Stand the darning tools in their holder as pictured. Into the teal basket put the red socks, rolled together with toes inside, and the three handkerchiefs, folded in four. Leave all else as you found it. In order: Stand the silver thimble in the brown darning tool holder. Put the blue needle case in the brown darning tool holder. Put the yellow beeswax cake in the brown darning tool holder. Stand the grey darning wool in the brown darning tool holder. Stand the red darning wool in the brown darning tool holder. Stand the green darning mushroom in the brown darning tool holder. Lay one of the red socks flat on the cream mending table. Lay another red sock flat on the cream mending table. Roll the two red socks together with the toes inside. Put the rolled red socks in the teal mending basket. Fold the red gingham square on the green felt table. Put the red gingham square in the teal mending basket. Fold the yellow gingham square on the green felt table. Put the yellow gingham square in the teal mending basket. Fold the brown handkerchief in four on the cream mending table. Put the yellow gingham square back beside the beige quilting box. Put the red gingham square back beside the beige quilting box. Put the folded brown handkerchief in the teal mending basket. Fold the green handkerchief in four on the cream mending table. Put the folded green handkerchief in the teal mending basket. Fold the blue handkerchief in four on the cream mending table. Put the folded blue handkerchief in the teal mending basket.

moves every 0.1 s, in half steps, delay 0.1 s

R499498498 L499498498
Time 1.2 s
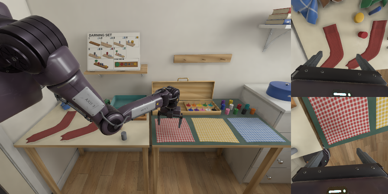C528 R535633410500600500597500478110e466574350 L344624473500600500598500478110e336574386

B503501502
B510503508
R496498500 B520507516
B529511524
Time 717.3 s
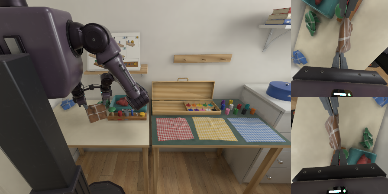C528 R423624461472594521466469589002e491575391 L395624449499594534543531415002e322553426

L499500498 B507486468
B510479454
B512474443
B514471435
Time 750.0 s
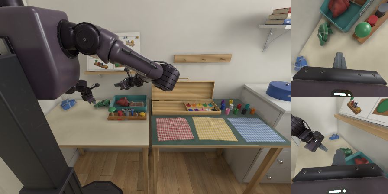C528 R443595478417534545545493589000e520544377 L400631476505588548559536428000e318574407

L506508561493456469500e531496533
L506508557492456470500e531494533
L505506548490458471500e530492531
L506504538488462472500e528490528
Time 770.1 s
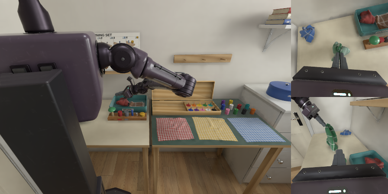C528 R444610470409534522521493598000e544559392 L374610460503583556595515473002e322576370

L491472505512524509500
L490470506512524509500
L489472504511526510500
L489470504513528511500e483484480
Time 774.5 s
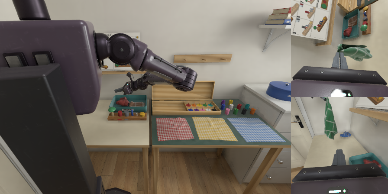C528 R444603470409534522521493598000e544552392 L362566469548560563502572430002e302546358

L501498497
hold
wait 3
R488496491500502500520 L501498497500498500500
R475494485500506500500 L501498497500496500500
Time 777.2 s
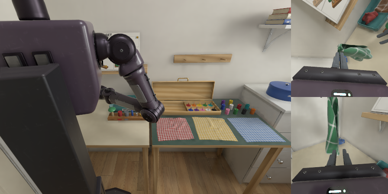C528 R392603463426532559558487580020e509585381 L362566469499560580544572446002e308553369

hold
hold
hold
hold
R503500501 L503498498
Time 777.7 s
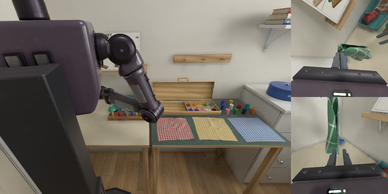C528 R392603463426531559558487580020e508586381 L362566469499560580544572446002e308553369

R505500501
hold
hold
hold
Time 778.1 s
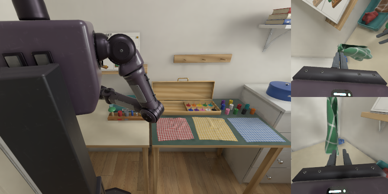C528 R392603464426532559558487580020e508586381 L362566469499560580544572446002e308553369

R488504500
R474510504
R467514510 L502498499
R463514515
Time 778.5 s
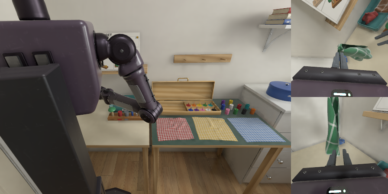C528 R389604464426531559558487580020e506587382 L362566469499560580544572446002e308553369

R466514520
R469512523
R471510522
R474510520
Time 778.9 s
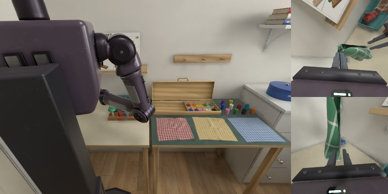C528 R381608469426531559558487580020e497589386 L362566469499560580544572446002e308553369

R481508516
R488504512
R495502503
hold
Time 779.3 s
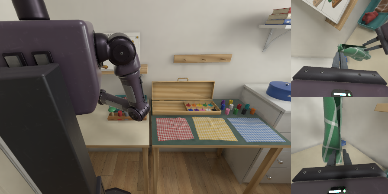C528 R376610473426532559558487580020e492589389 L362566469499560580544572446002e308553369

hold
hold
hold
hold
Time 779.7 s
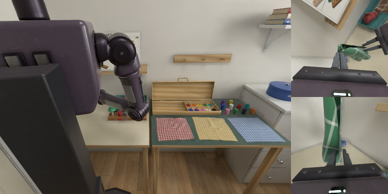C528 R376610473426531559558487580020e492589389 L362566469499560580544572446002e308553369

hold
R502498499
hold
hold
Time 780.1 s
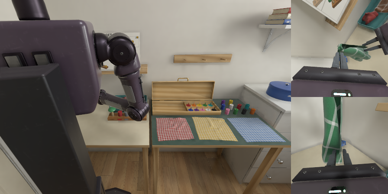C528 R376610473426532559558487580020e492589389 L362566469499560580544572446002e308553369

hold
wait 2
R503498498501500502480
hold
hold
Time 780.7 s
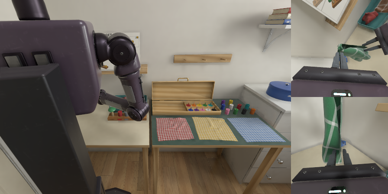C528 R376610473425531559558487580020e492589389 L362566469499560580544572446002e308553369

hold
hold
hold
hold
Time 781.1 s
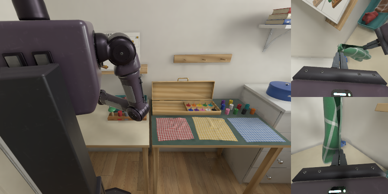C528 R376610473425531559558487580002e492589389 L362566469499560580544572446002e308553369

hold
R502498499
hold
hold
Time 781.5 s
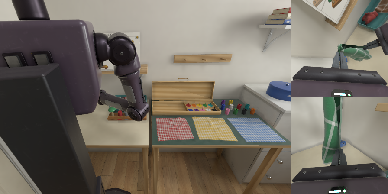C528 R376610473425531559558487580002e492589389 L362566469499560580544572446002e308553369

hold
hold
hold
hold
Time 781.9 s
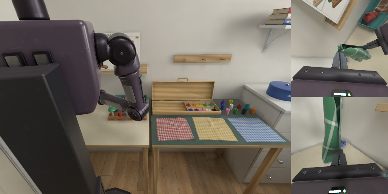C528 R376610473425531559558487580002e492589389 L362566469499560580544572446002e308553369

Re503494512
Re520486537
Re531478561
Re532474570
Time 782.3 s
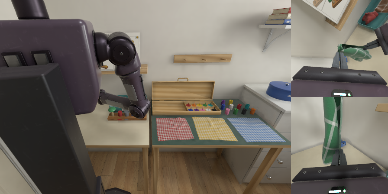C528 R376610473425531559558487580002e494588392 L362566469499560580544572446002e308553369

Re527470570
Re522466568
Re516462567
Re510460564
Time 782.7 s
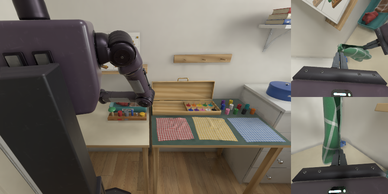C528 R376610473425531559558487580002e500581407 L362566469499560580544572446002e308553369

Re506460561
Re501458560
Re497456558
Re491454556
